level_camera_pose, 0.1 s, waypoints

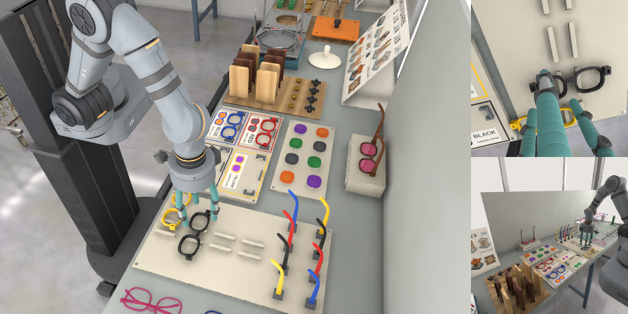R -93 721 508, 0 100 0, 23 0 -97, 67. Camera 768, 0 72 70, 100 0 0
R477680377500600500523500403067

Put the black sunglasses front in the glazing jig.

R476680376500600499523499403067
